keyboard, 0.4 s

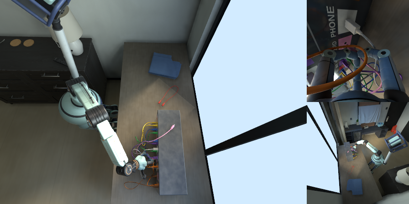R 30 1145 108, 61 74 29, -79 56 23, 1, tips 0 -8 130, 9 2 134, -8 2 134. Base. Camera 1208, 4 89 45, 100 -5 0

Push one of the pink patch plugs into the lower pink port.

> d9 x1
